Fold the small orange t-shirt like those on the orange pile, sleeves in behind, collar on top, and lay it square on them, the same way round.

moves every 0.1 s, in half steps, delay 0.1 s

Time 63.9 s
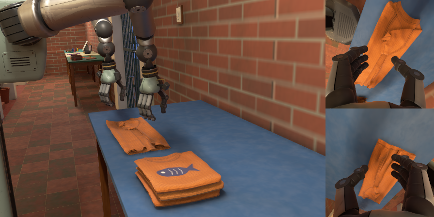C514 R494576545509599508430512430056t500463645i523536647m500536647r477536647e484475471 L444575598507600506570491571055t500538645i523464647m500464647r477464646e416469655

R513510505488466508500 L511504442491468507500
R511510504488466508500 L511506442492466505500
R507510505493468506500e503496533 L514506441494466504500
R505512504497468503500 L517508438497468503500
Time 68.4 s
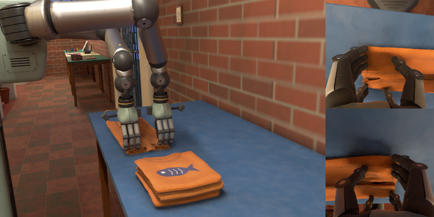C514 R498603549499600500532500405056t500463645i523536647m500536647r477536647e487485492 L464604537500600500468500595055t500538645i523464647m500464647r477464646e443497598

R496512500 L497512501
R497508501 L497508501
R498506499 L497506501
hold
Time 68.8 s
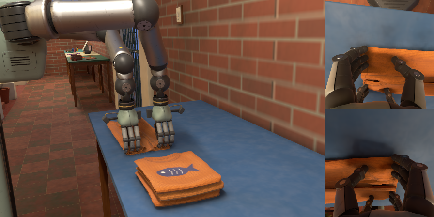C514 R497606549499600500532500405056t500463645i523536647m500536647r477536647e487486492 L464607537500600500468500595055t500538645i523464647m500465646r477465646e443498598

hold
Li500499500m500499501r500498501
R497504501
Lm500498501
Rt500501500 Lt500499500i500501500m500500501r500500501
Rt500506499i500497500m500497500r500497500 Lt500494499i500503500m500503500r500503500
Rt500511498i500494499m500494499r500494499 Lt500488498i500506499m500506499r500506499
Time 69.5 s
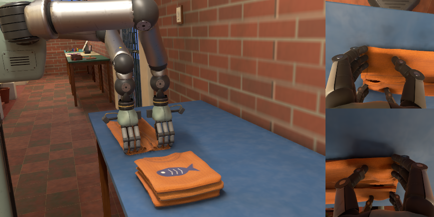C514 R497606549500600499532500405056t500463645i523536647m500536647r477536646e487486493 L464607537500600500468501595055t500538645i523464647m500465647r477465647e443498598

Rt500515497i500492499m500492499r500492499 Lt500485497i500508499m500508499r500508499
Rt500518496i500490498m500489498r500489499 Lt500483496i500510499m500510499r500510499
Rt500512498i500492499m500492499 Lt500489497
Rt500506500m500494500 Lt500495500m500506500r500506500
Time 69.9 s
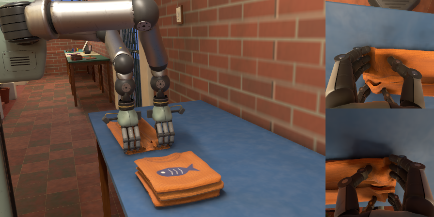C514 R498606549499600499532499405035t500476642i523528646m500528645r477529645e487486493 L464607537500600499468501595036t500525643i523472646m500472645r477472646e443499598

Rt500501501i500497501r500496501 Lt500500501i500503500
Rt500499501
Rt500496502i500501501m500501501r500500501 Lt500504502i500499501m500499501r500499501
R497502501t500492502i500504501m500503501r500503501 Lt500507502i500497501m500496501r500496501
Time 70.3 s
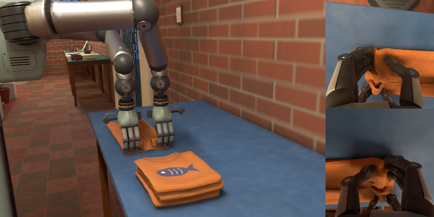C514 R498606549500600499532499405025t500480643i523523646m500523645r477524645e487486493 L464607537500600500468500595026t500521643i523477646m500477645r477477645e443499598

Rt500491502m500504501r500504501 Lt500508502i500496501
Rt500491502m500504501 Li500496500m500495501r500495501
Rt500493501i500502500m500504501r500504501 Lt500506501i500496500
Rt500499500i500499500m500501500r500502501 Lt500500501i500500501m500498501r500498501
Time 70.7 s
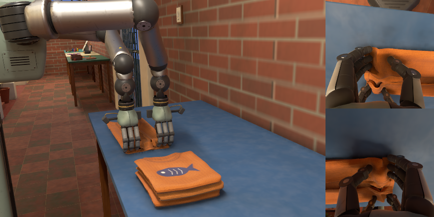C514 R498606549499600499532500405036t500473645i523526647m500526646r477525646e487486493 L464607537500600500468500595035t500528644i523474646m500475646r477475646e443499598

Rt500505500i500497500m500498500r500500501 Lt500494499i500503500m500502500r500502500
Rt500510498i500495499m500495499r500497500 Lt500488497i500507499m500505500r500505500
Rt500515496i500493498m500493499r500495499 Lt500484495i500509498m500507499r500507499
Rt500517494i500491497m500491498r500491498 Lt500483495i500510498m500508499r500508499
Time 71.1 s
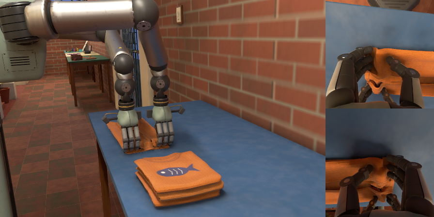C514 R498606549499600499532500405032t500475644i523524647m500525646r477525646e487486493 L464607537500600500468500595030t500524644i523476646m500476645r477476646e443499598

Rt500512496i500493498r500493499 Lt500490497m500506499
Rt500509497i500494499m500494499r500493500 Lt500494499m500505500r500505500
Rt500503500i500497500r500496500 Lt500499501i500502500
Rt500504500i500496500m500496500r500496500
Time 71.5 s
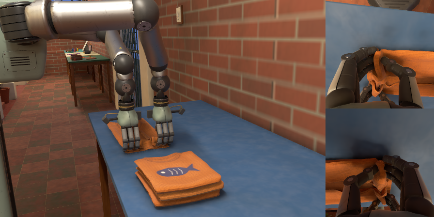C514 R498606549499600499532500405009t500490640i523515644m500516644r477517644e487487492 L464607537500600500468500595009t500511640i523485644m500484645r477484645e443499598

Rt500502500 Lt500502502i500501501m500501501r500501501
Rt500507498i500496500m500494499r500495500 Lt500497500i500503500m500503500r500503500
Ri500496500 Lt500495499i500504500m500504500r500504500
Rt500512495i500494498m500491498r500492498 Lt500489495i500507498m500507498r500507498
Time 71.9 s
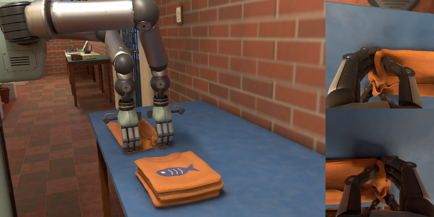C514 R498606549499600500532500405006t500491641i523512644m500514645r477514644e487487492 L464607537500600500468500595008t500511642i523486645m500485645r477486645e443499598

Ri500494498 Lt500489495i500507498m500508498r500507498
Rt500517492i500492497m500487496r500490497 Lt500484492i500510497m500511497r500509497
hold
Rt500519489i500492497m500484494r500489496 Lt500479488i500511495m500514495r500511496
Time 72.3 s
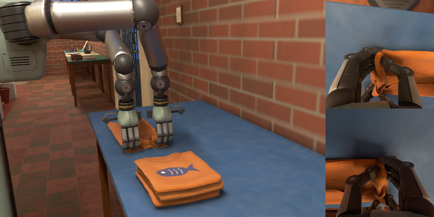C514 R498606549499600500532500405004t500494640i523505642m500515646r477511644e487487492 L464607537500600500468500595004t500508641i523490644m500486645r477490644e443499598

Rt500520488m500483494r500489496 Lt500478487i500512495m500516494r500512496
Ri500495498m500482493r500488495 Lt500478487
Rt500520487i500497499r500488496 Lm500517494
Rm500481493 Lt500478487
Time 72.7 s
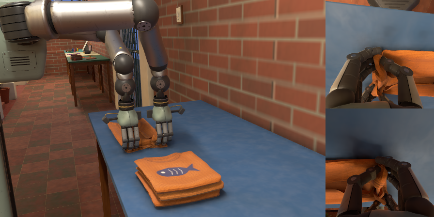C514 R498606549500600500532500405003t500495640i523499640m500515646r477509644e487487492 L464607537500600500468500595004t500507641i523496643m500486646r477492644e443499598

Rt500521487i500498500 Li500507497m500518493r500511495
hold
Rm500480493
Rr500488495
Lm500519493
Ri500499500m500479492
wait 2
Li500505498
R496498499t500521487 L497500501
R498490495 L499492497r500511495
R501482492 L500482494t500478487
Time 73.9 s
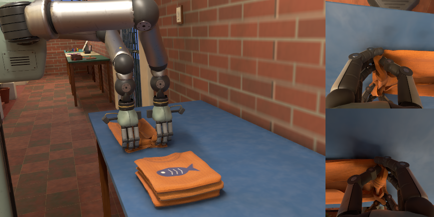C514 R498606549500600500532500405003t500495640i523497640m500516647r477508644e487486492 L464607537500600500468500595003t500506641i523500642m500485646r477493644e443499598

R504474491r500488495 L499474491
R502466490i500499500 L498468489i500503499m500521492
R500462489r500487495 L499462487r500511496
R502458488m500478492 L500456487
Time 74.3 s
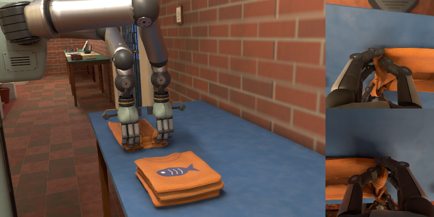C514 R498601547500600500532500405003t500496640i523497640m500516647r477508644e487483489 L465602535500600500468500595003t500505641i523502641m500484647r477494644e443496597

R503454486i500499499m500477491 L501452485t500478486r500511495
R503450486 L501450485m500522491
R504448484t500520487i500499499r500487494 L501448485
R503444486i500499500 L503444486500498500500i500503498e499462491
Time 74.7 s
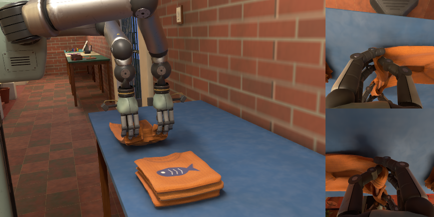C514 R499592544500600500532500405002t500498640i523496640m500517648r477508645e486477484 L466592532500600500468500595003t500505641i523503641m500484647r477495644e443491595

R503442486m500476490 L503442486i500503499e497446486
R502442488m500475490 L501442485e496448483
R504442489r500486494 L501442485e495456485
R500448487i500499500 L500446487m500523491e495466492
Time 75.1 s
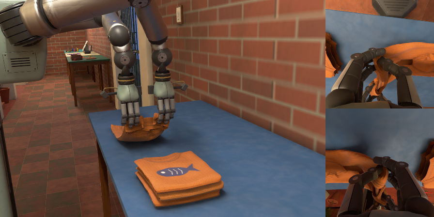C514 R501579541500600500532500405001t500499639i523495640m500518648r477508645e484469478 L467580529500600500467500594003t500505641i523504640m500484647r477495644e442480593

R502448490 L502448490e493464489
R503450493t500519488 L501452492e490456486
R501454492 L501456492r500511495e490458488
R498460493 L498460493e492470493
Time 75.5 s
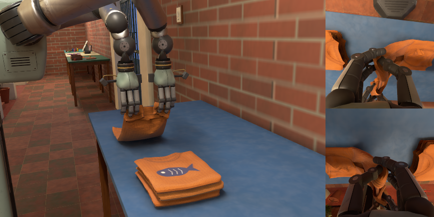C514 R502568538500600500532500405001t500499639i523494640m500518648r477508645e482463474 L468569527500600500467500594003t500505641i523504640m500484647r477495644e441471590

R500464496m500474489r500486493 L498462493
R500470496500500500500 L500468496
R501474498i500499500 L499476497e494482493
R498484499 L498484499e493482495
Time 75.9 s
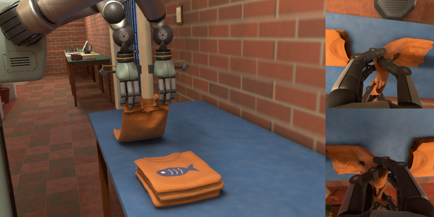C514 R502561537500600500532500405001t500499640i523494640m500518649r477508646e480459472 L468561525500600500467500595003t500504641i523505640m500483647r477495644e439466589

R497492501
R497496501
hold
hold
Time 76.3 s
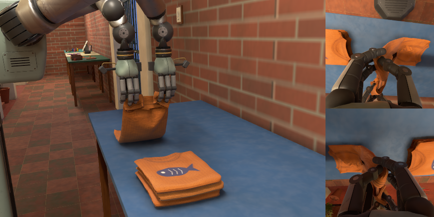C514 R502559536500600500532500405001t500500640i523493640m500518649r477508646e479458471 L468559525500600500467500595003t500504641i523505640m500483647r477495644e438463588

hold
hold
R495500507 L495500509498500499500
R492502514498500499500 L492500516
R492502522 L490502522498500499500
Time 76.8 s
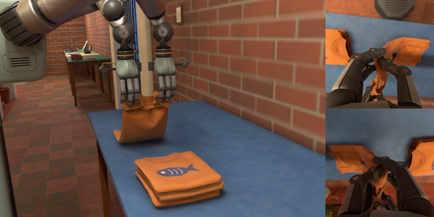C514 R502559537500600500532500405001t500500640i523493640m500518649r477508646e479458472 L468560526500600499467501595003t500504641i523505640m500483647r477495644e439464589

R489502528497500497500 L488504526498500499500
R487506529 L487508529496500499500
R486508531496500499500 L485508533496500499500
R487510534496500499500 L485510535496500499500
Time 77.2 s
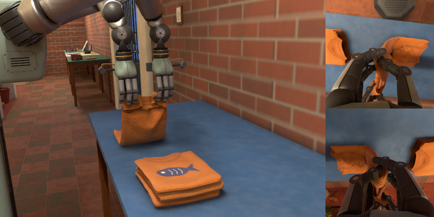C514 R500560543501600498532498405001t500500640i523493640m500518649r477508646e480459478 L466561531501600497467503595003t500504641i523505640m500483647r477495644e439464597

R486512537496500499500 L484512537496500499500
R485514541496500499500 L485516541496500499500
R483516540494500498500 L484518543496500499500
R484518543495500496500 L481518544494500498500e492508555
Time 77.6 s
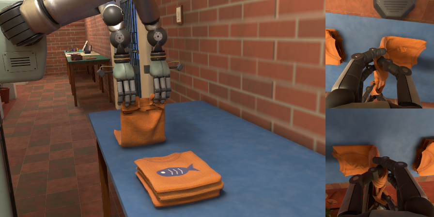C514 R497564551502600494533494406001t500500640i523493640m500518649r477508646e481460487 L464564539502600494468506594003t500504641i523505640m500483647r477495644e439466607

R484520543495500496500r500485493 L483520545494500498500
R484524543494500498500 L483524545494500498500
R484528543494500498500 L483530545494500498500
R486532542493500497500 L484534548494500498500
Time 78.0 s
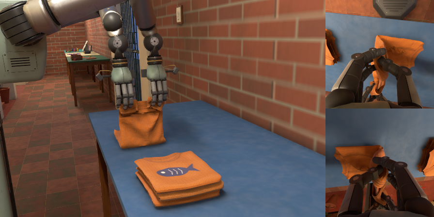C514 R494569560503599490532489406001t500500640i523493640m500518649r477508646e481463500 L460569548504599490468511594003t500504641i523505640m500483647r477495645e437469619

R487534540493500495500 L484536548493500497500
R485536539495500496500 L484536543493500497500
R486536537495500496500 L485536539494500498500r500512494
R489536534494500498500t500519488 L487536536494500498500e483524545
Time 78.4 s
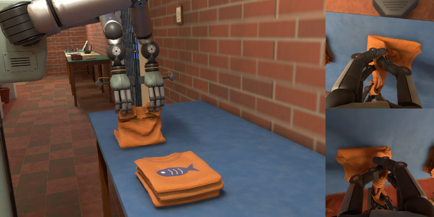C514 R492576568506599486532485407001t500500640i523493640m500518649r477508646e480469513 L458577557505599485468516593003t500504641i523505640m500483647r477494645e434474632

R490536533494500498500m500473489 L487538534495500496500e483522540
R489536530495500496500 L488538532495500496500
R490536526495500496500 L489536528494500498500
R491534524496500499500 L490534526494500498500
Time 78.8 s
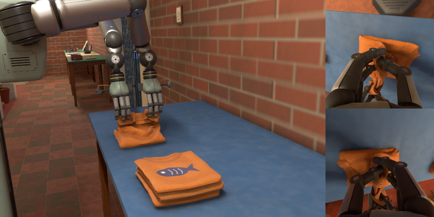C514 R489585576508598481532479407000t500500640i523493640m500518649r477508646e476475526 L455586566508598481468521593003t500504641i523505640m500483647r477494645e430480641

R492534522496500499500t500519487i500499499 L492534522496500499500
R493530519497500497500 L491530518496500499500
R494528517497500497500 L494528517496500499500
R493524512496500499500 L492526514496500499500
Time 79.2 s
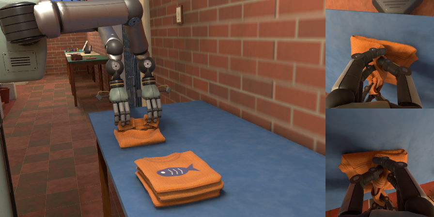C514 R488592581509597478531476408000t500500640i523493639m500518649r477508646e472482534 L454593570509597477469524592003t500504641i523505640m500483647r477494645e426486647

R496522511 L493522512
R496518509499500497500 L495518509498500499500
R498514506499500497500 L496514505498500499500
R497506501 L497508503
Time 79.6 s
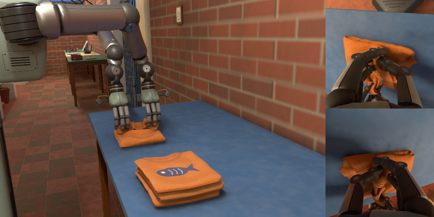C514 R487597584510596476531474409000t500500640i523493639m500518649r477508646e469487539 L453598573509596475469526591003t500504641i523505640m500483647r477494645e424490651

hold
R499498497
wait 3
L500498496
R500498496
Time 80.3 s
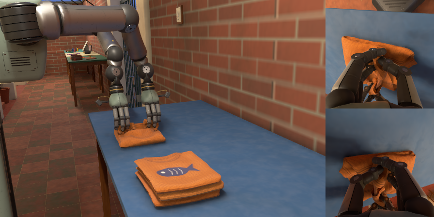C514 R487598584510596475531473409000t500500640i523493639m500518649r477508646e468488540 L453599574509596475469527591003t500504641i523505640m500483647r477494645e423491651

L498500495
hold
hold
hold
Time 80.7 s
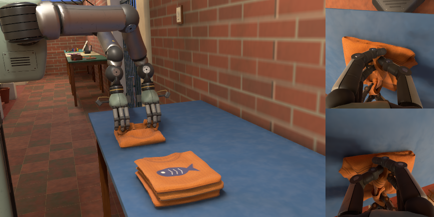C514 R487598584510596475531473409000t500500640i523493639m500518649r477508646e468488540 L453599573509596475469527591003t500504641i523505640m500483647r477494645e423491651

R498500499t500516489i500502501m500474489r500486493 L498498499t500481488i500499500m500522491r500510495
Rt500506497i500508504m500481493r500492497 Lt500492496i500493503m500515495r500504498e502496501
R496500499t500490504i500517507m500491497r500502500 L497500501t500506502i500485505m500507498r500495501
R497500501t500488505m500492497r500502500 L497500501t500510504i500484506m500505499r500494502
R497500501t500483505i500514504m500495497r500506500 L497500501t500514504i500482505m500501499r500490502e503494497
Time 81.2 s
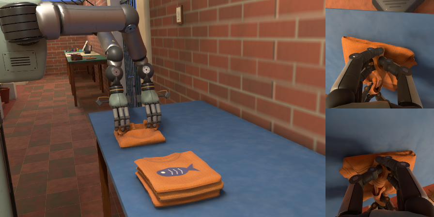C514 R487598584510596475531473409003t500496641i523503644m500517649r477509646e468488540 L453599574509596475469527591006t500507642i523497643m500484648r477491645e423490651

R497500501t500488504i500506502m500495498r500503501 L497500501m500503498r500494501e504490495
Rt500488502i500506501m500500498r500505500 Lt500511502i500487502m500499499r500494500e500494500
R496500499t500496501i500503500m500501500r500502500 L497500501t500504500i500492501m500500499r500499500
R497500501500500500500t500497500i500506500m500506501r500504500 Lt500503500i500496500m500495500r500497500
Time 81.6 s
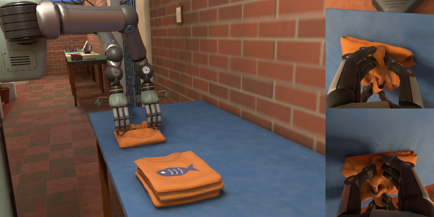C514 R487598585510596475531473409013t500482646i523513647m500512646r477514647e467488541 L452599574509596475469527591017t500520646i523480647m500485646r477484647e423489651

Rt500501499i500503500m500504501r500502500 L497502501t500500499i500502499m500497500
R497498501t500498499i500505500m500506500r500505500 L499500502t500503500i500500499m500494501r500495500e501490496
Rt500500499i500501500m500502500r500501500 Lt500501500i500501500m500497501r500498500e504482495
R496500499t500497500i500504500m500504500r500504500 L498498499t500504500i500497500m500495500r500495500
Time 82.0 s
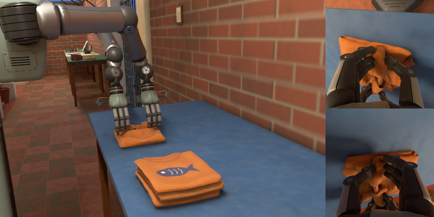C514 R486599586510596475531473409018t500481645i523517647m500517647r477517647e467489542 L452600575509596475469527591022t500521645i523480647m500482646r477481647e423488651

R498498499t500499500i500502500m500502500r500501500 L498498499t500501500i500499500m500498500r500499500
R496502500t500495500i500505500m500505500r500505500 L495502502t500504500i500496500m500496500r500496500
Rt500498500i500501500m500501500r500501500 Lt500501500i500499500m500499500r500499500e500492500
R497500501t500495500i500504500m500504500r500504500 L497500501t500504500i500496500m500496500r500496500
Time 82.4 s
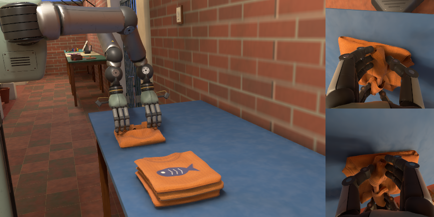C514 R486599586510596475531473409024t500479645i523520647m500520646r477520647e466489542 L452600575509596475469527591028t500524645i523478647m500478647r477478647e423487651

R497498501t500493500i500506500m500506500r500507500 L498498499t500507500i500494500m500493500r500493500
R497492501t500490500i500510500m500510500r500510500 L497492501t500509500i500492500m500491500r500491500
R496484500502500501500m500509500r500509500 L499484504
R495478502t500494500 L499478504503500499500
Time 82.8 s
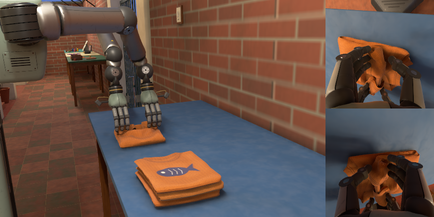C514 R486598587510596475531473409040t500471645i523528647m500528647r477528647e466489543 L451599576509596475469527591043t500531645i523470647m500470647r477470647e423486651

R497472503504500501500 L497474503504500500500m500499500r500499500e503472493
R497470501504500501500i500501500 L496470500506500502500e503470493
R499470497506500502500i500501500 L498470499506500502500e504476491
R500472496507500503500 L500472496507500503500
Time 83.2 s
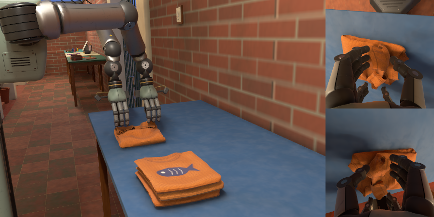C514 R485593588509597478531476408048t500467645i523531647m500532647r477532647e467485541 L451593577509597478469524592048t500534645i523468647m500468647r477468647e423480650

R501474492509502504500 L500474494509500504500
R503478482513502505500 L503478482512500507500
R507478471515502506500 L509478471515502506500
R511480459514502508500 L511480459517502506500
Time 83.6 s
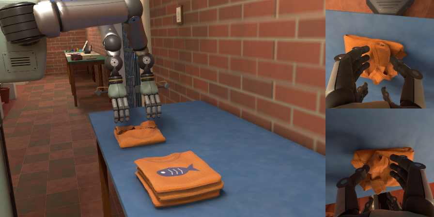C514 R486588586506599486531484406048t500466645i523532647m500532647r477532647e472480533 L452588575505599485468516594048t500534645i523468647m500468647r477468647e426475645

R514482452516502508500 L514482452517502506500
R514486445515502506500 L515486448515502506500
R513490443513502505500e527486416 L517488444513502505500e532488414
R513492449511502504500 L516492446511502504500
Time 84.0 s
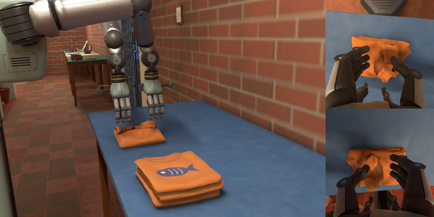C514 R489585576501600496530496405048t500466645i523532647m500532647r477532647e481477515 L455585565501600497470504595048t500534645i523468647m500468647r477468647e434472629

R512492451511502504500 L514494452509502504500
R509496459509502504500 L509496459507500503500
R508498469506500502500 L507496471506500502500
R504498484 L504498484
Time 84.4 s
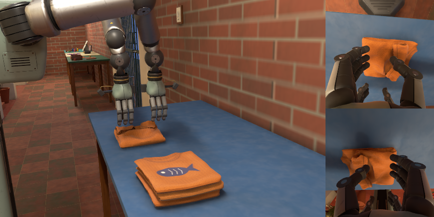C514 R492584566499600504529504404048t500466645i523532647m500532647r477532647e484475499 L458584555498600504471496595048t500534645i523468647m500468647r477468647e439471613

R499498497
hold
L497498503501500498500
hold
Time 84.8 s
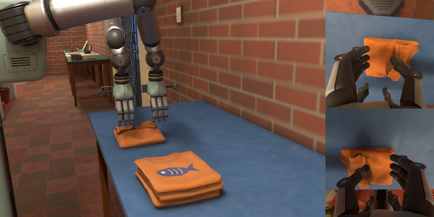C514 R493584565498600504530505405048t500466645i523532647m500532647r477532647e485475497 L459584554498600504471495596048t500534645i523468647m500468647r477468647e440472610

hold
hold
hold
L497500503
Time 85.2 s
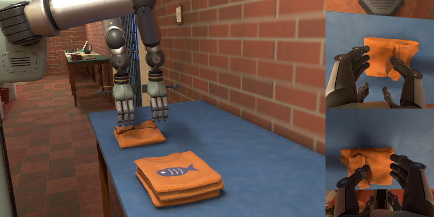C514 R493584565498600504529505405048t500466645i523532647m500532647r477532647e485475497 L459584554498600505471495595048t500534645i523468647m500468647r477468647e440472610

R497498503
L497498503
hold
R497498501
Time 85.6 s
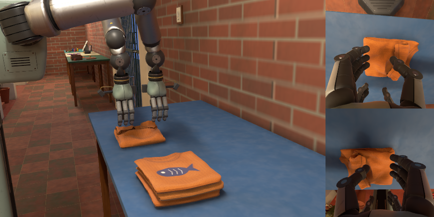C514 R493584565498600504529505405048t500466645i523532647m500532647r477532647e485475497 L459584555498600505471495595048t500534645i523468647m500468647r477468647e440472610

hold
R498500499 L499502497
R498506495502500501500 L498506493
R500512489 L500510489502500501500
R501514485502500501500 L500514487504500501500
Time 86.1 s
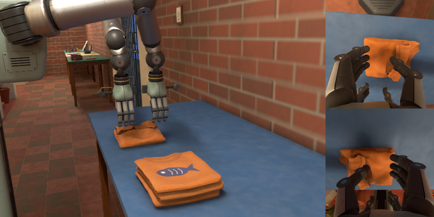C514 R493585564498600505529505405048t500466645i523532647m500532647r477532647e485475496 L459585554498600505471495596048t500534645i523468647m500468647r477468647e440472609

R502516484504500501500 L502518484
R503520482 L504522482504500500500
R501522481504500500500 L503524482504500500500
R500524483506500500500 L501526481504500501500
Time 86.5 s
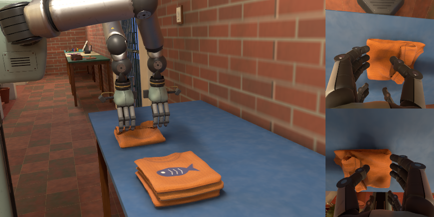C514 R494589561497600507530508405048t500466645i523532647m500532647r477532647e486478492 L460590550497600508471492595048t500534645i523468647m500468647r477468647e441476603

R500526483506502502500 L501526485504500501500
R500528487504500501500 L502526488504500500500e505536476
R499528491504500501500 L500526494504500500500e504540484
R497526497 L498528495
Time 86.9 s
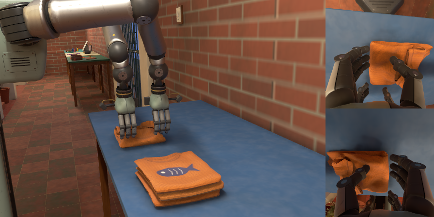C514 R495595557496599511529512405048t500466645i523532647m500532647r477532647e486482488 L461596547496599511471488595048t500534645i523468647m500468647r477468647e443481597

R498524499503500499500 L496526499502500501500
R497522501 L496524499e502530494
R496524499 L496522499e502534501
R498520499 L497520501e501530503
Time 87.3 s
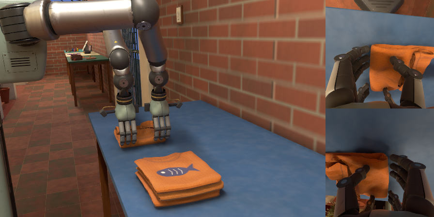C514 R494601557496599512529513405048t500466645i523532647m500532647r477532647e487486487 L461602546496599512471487595048t500534645i523468647m500468647r477468647e443488595

R496518500 L497518501e499526502
R497514501 L497516501e497516501
R497512501 L497512501
R497510501 L497508501
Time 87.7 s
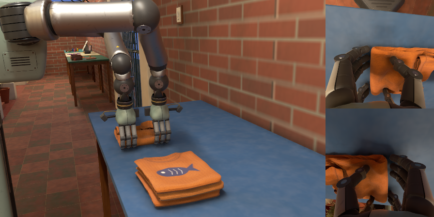C514 R494605557496599512529513405048t500466645i523532647m500532647r477532647e487488488 L461606546496599512471487595048t500534645i523468647m500468647r477468647e443493595

L497506501
R498504499 L497504501
Li500499500r500499500
hold
Lt500500499i500498500m500499500
